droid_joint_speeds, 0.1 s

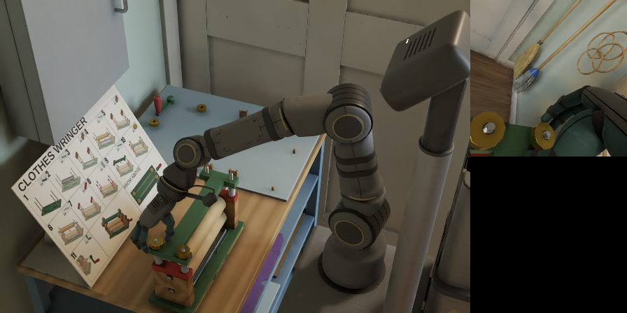R joints 9 4 25 115 35 38 -62, 438 182 185, -1 -1 -100, 59 81 -1, 37, tips 13 15 104, 18 64 106, 3 64 106. Torso joints 428. Base. Camera -86 1018 1249, 29 -70 -65, -93 -38 -1

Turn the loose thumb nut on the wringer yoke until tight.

[-0.04, 0.84, 0.09, -1.02, -0.53, 1.36, -1.31, 0.54, 0.000, 0.000, 0.000, 0.000, 0.000, 0.000, 0.000, 0.000, 0.000, 0.000, 0.000, 0.000, 0.00]
